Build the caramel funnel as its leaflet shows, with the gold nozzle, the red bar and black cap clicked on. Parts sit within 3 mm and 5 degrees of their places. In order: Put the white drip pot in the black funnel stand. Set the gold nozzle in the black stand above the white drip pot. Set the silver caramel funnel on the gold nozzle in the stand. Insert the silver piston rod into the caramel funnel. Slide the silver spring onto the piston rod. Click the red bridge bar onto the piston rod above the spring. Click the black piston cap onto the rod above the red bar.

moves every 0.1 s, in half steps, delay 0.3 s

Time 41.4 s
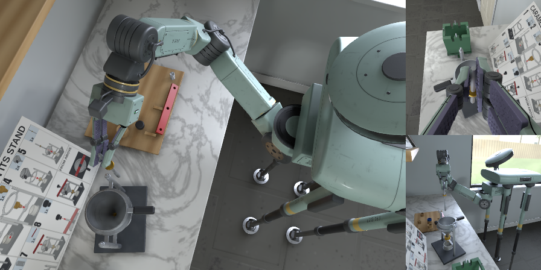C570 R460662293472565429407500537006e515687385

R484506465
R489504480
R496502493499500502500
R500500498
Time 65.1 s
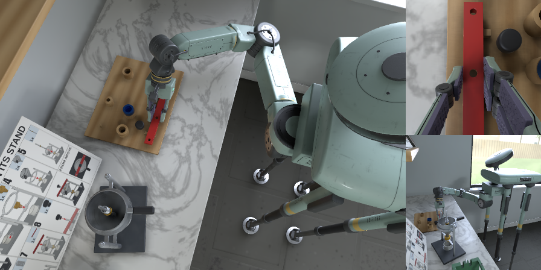C570 R478751362487588455403499526025e566725421

R498408447500492500500
R498412437500492498500
R497414433500490498500
R495416433498490500500
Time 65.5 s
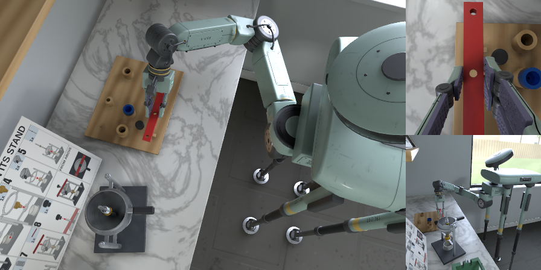C570 R478733357488589455403498523025e559714419

R492420432498492500500
R489420427498492500500
R484424424500494500500
R480428423500494500500
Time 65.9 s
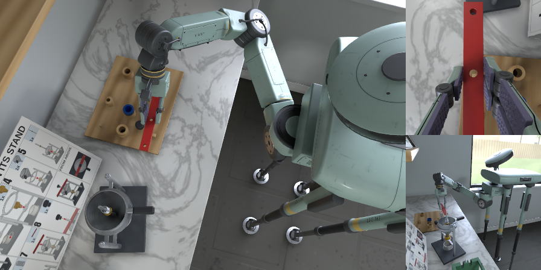C570 R477715343492589454401499516025e548702414

R475430422e448440446
R471434421500496500500e449442440
R468440417e444452435
R466448416498496500500e430476430
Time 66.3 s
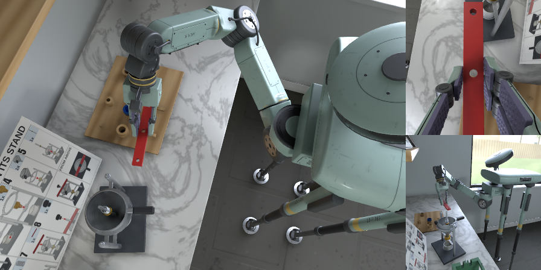C570 R474699327494589454401499511025e536689403

R462452410498496500500e429482424
R460464407498496500500e425490417
R459478405500494502500e428498414
R462494406500492500500
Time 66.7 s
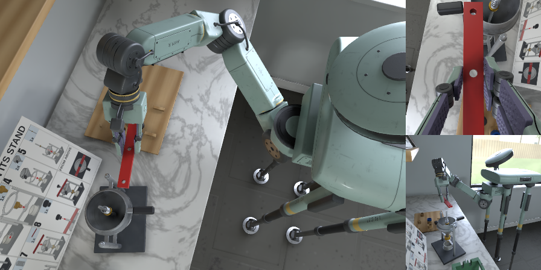C570 R466686307496589454400500508025e522682388

R464506410498492500500
R471512429499492502500
R477514448499494502500
R486510468498496500500
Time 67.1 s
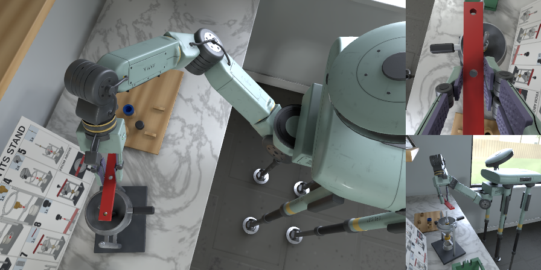C570 R458684288499589454400501503025e509681370

R493508481
R496504493500498500500
hold
hold
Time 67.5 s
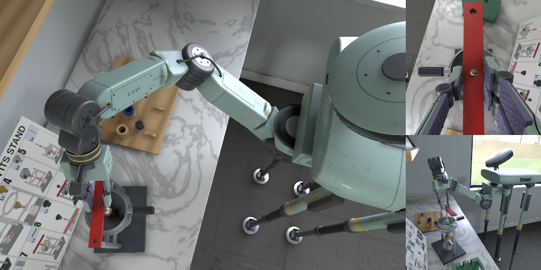C570 R455686280501588453400500499025e505681364

hold
hold
R502504500
R502510500500502500500
R500514500
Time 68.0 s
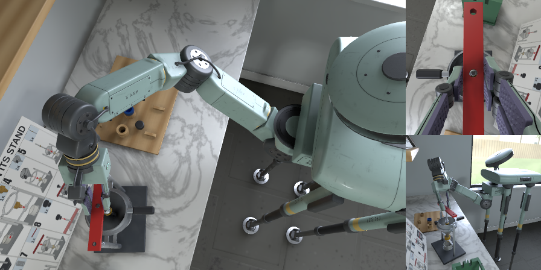C570 R454686279501589453400500499025e505681363

R500512500
R500508500
R500502500
hold
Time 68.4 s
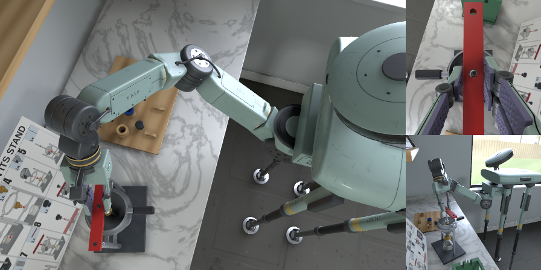C570 R455688279500589453400500499025e505683365

hold
R500514500
R500528502
R499534502
R499530502
